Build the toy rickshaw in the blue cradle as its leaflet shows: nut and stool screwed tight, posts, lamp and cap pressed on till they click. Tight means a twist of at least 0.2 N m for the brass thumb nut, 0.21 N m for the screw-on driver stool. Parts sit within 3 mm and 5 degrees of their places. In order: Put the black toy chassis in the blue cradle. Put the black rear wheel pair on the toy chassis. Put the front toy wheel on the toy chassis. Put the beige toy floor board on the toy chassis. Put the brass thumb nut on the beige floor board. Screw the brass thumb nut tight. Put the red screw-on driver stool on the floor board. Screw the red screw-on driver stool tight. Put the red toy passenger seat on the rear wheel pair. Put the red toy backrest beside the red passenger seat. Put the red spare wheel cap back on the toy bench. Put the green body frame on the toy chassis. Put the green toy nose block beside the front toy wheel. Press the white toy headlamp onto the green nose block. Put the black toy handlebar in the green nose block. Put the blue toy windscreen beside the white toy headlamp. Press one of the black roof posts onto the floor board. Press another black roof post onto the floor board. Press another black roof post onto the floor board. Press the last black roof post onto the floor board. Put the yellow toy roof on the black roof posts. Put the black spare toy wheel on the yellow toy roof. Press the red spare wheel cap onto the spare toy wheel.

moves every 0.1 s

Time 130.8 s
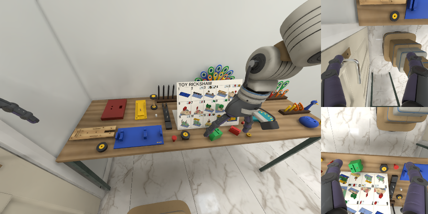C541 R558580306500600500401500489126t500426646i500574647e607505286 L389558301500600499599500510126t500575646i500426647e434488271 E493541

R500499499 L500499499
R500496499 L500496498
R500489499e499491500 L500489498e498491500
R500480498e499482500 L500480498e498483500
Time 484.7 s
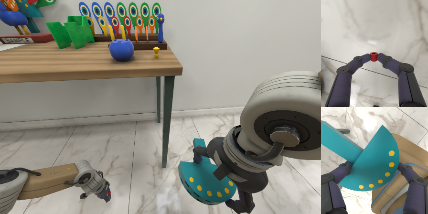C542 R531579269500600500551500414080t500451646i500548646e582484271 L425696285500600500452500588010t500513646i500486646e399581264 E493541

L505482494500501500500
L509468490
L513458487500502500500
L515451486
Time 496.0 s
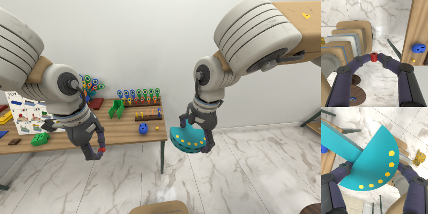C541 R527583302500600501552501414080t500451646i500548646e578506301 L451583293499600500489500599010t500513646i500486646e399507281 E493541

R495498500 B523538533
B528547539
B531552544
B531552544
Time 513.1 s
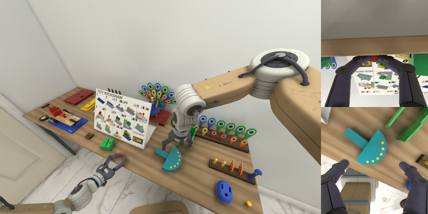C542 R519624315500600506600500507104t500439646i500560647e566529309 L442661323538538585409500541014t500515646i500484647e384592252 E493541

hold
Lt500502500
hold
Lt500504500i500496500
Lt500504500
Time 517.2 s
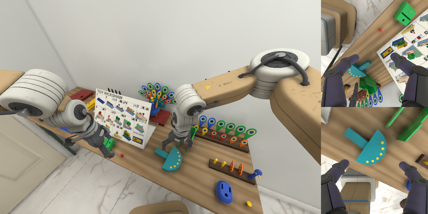C542 R519624315500600506600500507104t500439646i500560647e566529309 L447604307508598517460488591065t500541646i500460647e393517281 E493541

L514455462492520507500e520455488
L514456463492519506500e517462486
L514458464491518505500e514470487
L512466471492515503500
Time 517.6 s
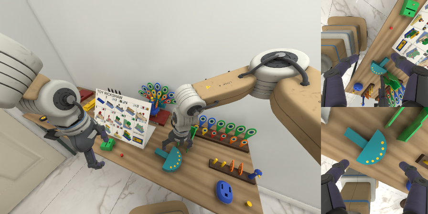C542 R519624315500600506600500507104t500439646i500560647e566529309 L451586293502600506487494599065t500542646i500460647e400501276 E493541

L509475479494511502500
L505485486496507501500
hold
hold
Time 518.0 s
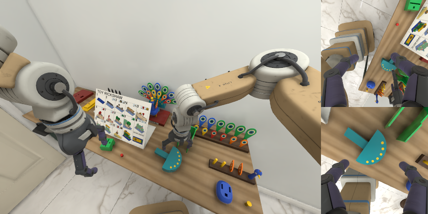C542 R519625315500600506600500507104t500439646i500560647e566529309 L453580287501600501498499600065t500542646i500460647e401497273 E493541

L501499499
hold
R501499500500504500500
R502499501500510501500t500501500i500499500
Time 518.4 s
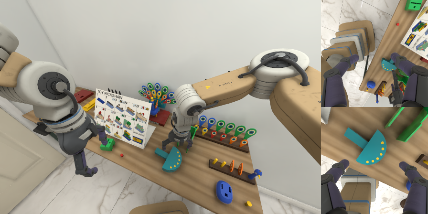C542 R519625315500600506600500505104t500439646i500560647e566529309 L454580287501600500498500600065t500542646i500460647e402497273 E493541

R504500503500521501500t500503501i500496501
R506501505499532502500t500508501i500488501
R507502507499541502500t500503501i500495501
R507502508499545503500t500508501i500488501
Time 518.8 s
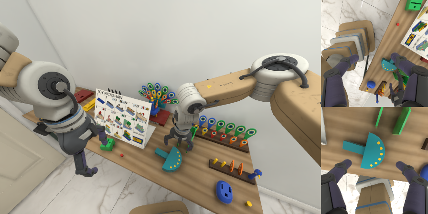C542 R521625318500600505593502464090t500445647i500552648e569532310 L454580287501600500498500600065t500542646i500460647e402497273 E493541

R507501508499546502500t500497499i500506499e504501500
R508501508499547502500t500497499i500506499e505499500
R508501508499547502500e505501500
R508502508499546502500t500499500i500503499e507508501
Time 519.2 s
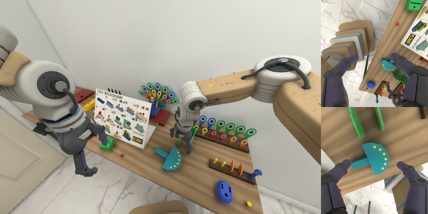C542 R524626321500600504551504414096t500443646i500556647e571533310 L454580287501600500498500600065t500542646i500460647e402497273 E493541

R507502508499546502500e506507501
R507501509500546502500t500501500i500499500e504503500
R507502508500546501500e502502500
R507502508499547501500t500501500i500499500
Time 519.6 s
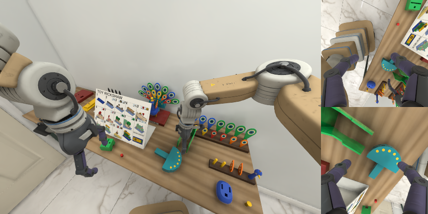C542 R527627325500600503488503401096t500444646i500556647e573534310 L454580287501600500498500600065t500542646i500460647e401497273 E493541

R507501508499547501500e504503501
R508501509499547502500e504501500
R508501509499547501500t500503500i500496500
R508502508499546501500t500508501i500488501
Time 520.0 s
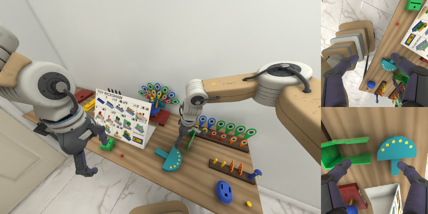C542 R530629329500600502429501429094t500445646i500555647e575536310 L454580287501600500498500600065t500542646i500460647e402497273 E493541

R507502508500546501500t500503500i500494500e503507500
R507502508500546501500t500499500i500502500e501500500
R507501508499546500500e497499500
R507500508499547500500e499503501
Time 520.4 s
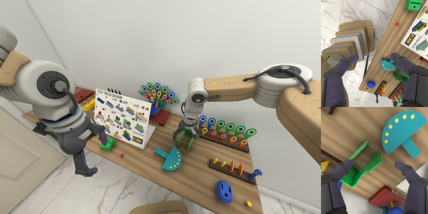C542 R533630333500600501401500488088t500447646i500552647e576537310 L454580287501600500498500600065t500542646i500460647e401497273 E493541

R508503509499544500500e499506501
R510504512500542501500e501503500
R514506518500534500500
R520510524500523500500
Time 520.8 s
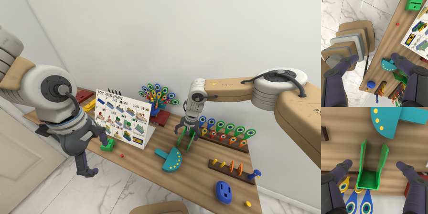C542 R537634338500600500411500545091t500446646i500553647e576540310 L454581287501600500498500600065t500542646i500460647e402498274 E493541

R521510525500512500500
R518508521
R511504513
R504501504
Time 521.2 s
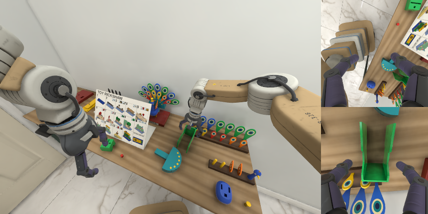C542 R544637347500600499416500554091t500446646i500553647e575543310 L454581287501600500498500600065t500542646i500460647e401498273 E493541

hold
hold
hold
hold
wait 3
